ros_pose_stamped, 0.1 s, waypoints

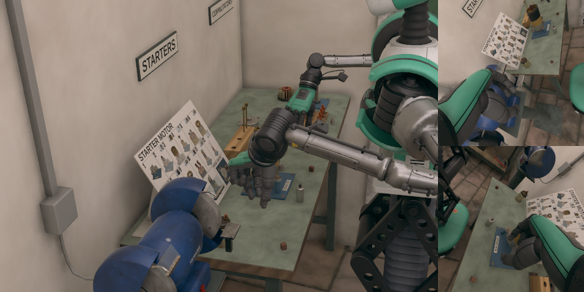R 309 -310 179, 1 1 -100, 26 96 1, 18, tips 15 22 125, 15 67 126, 6 43 74, -10 40 66, -21 39 59. L 273 370 343, 0 -1 -100, -64 77 -1, 24, tips 15 -27 124, 23 -67 125, 6 -66 125, -10 -41 66, -21 -39 60. Base. Camera 3 1356 956, 30 -85 -44, -95 -31 -5
right_pose: {position: {x: 0.3091, y: -0.3098, z: 0.1795}, orientation: {x: 0.133, y: 0.991, z: 0.005, w: 0.004}}
right_gripper: {position: 0.0185}
right_thumb: {thumb_x: 0.0151, thumb_y: 0.0220, thumb_z: 0.1247}
right_index: {index_x: 0.0153, index_y: 0.0674, index_z: 0.1256}
right_middle: {middle_x: 0.0060, middle_y: 0.0434, middle_z: 0.0742}
right_ring: {ring_x: -0.0096, ring_y: 0.0400, ring_z: 0.0656}
right_little: {little_x: -0.0211, little_y: 0.0389, little_z: 0.0595}
left_pose: {position: {x: 0.2730, y: 0.3704, z: 0.3432}, orientation: {x: -0.342, y: 0.940, z: -0.004, w: 0.000}}
left_gripper: {position: 0.0244}
left_thumb: {thumb_x: 0.0147, thumb_y: -0.0274, thumb_z: 0.1240}
left_index: {index_x: 0.0234, index_y: -0.0672, index_z: 0.1250}
left_middle: {middle_x: 0.0062, middle_y: -0.0665, middle_z: 0.1247}
left_ring: {ring_x: -0.0098, ring_y: -0.0405, ring_z: 0.0660}
left_little: {little_x: -0.0211, little_y: -0.0392, little_z: 0.0598}
base: {forward: 0.0000, left: 0.0000, turn_left: 0.000}

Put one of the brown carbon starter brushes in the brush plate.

right_pose: {position: {x: 0.2981, y: -0.3418, z: 0.1432}, orientation: {x: 0.134, y: 0.991, z: 0.001, w: 0.001}}
right_gripper: {position: 0.0045}
right_thumb: {thumb_x: 0.0161, thumb_y: 0.0370, thumb_z: 0.1207}
right_index: {index_x: 0.0173, index_y: 0.0494, index_z: 0.1206}
right_middle: {middle_x: 0.0060, middle_y: 0.0435, middle_z: 0.0732}
right_ring: {ring_x: -0.0097, ring_y: 0.0403, ring_z: 0.0648}
right_little: {little_x: -0.0211, little_y: 0.0389, little_z: 0.0585}
left_pose: {position: {x: 0.2736, y: 0.3707, z: 0.3437}, orientation: {x: -0.342, y: 0.940, z: -0.003, w: 0.001}}
left_gripper: {position: 0.0239}
left_thumb: {thumb_x: 0.0145, thumb_y: -0.0273, thumb_z: 0.1240}
left_middle: {middle_x: 0.0062, middle_y: -0.0666, middle_z: 0.1247}
left_little: {little_x: -0.0208, little_y: -0.0392, little_z: 0.0599}
base: {forward: -0.0002, left: 0.0003, turn_left: 0.000}
